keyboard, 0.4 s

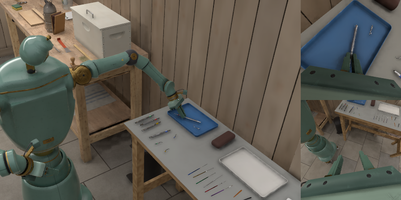R -360 962 911, 40 74 54, 89 -18 -41, 50. L 229 1272 1679, 50 82 -29, -49 -1 -87, 8. Camera 1291, 1 57 82, 100 -2 0

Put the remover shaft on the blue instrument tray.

L> r2 z14
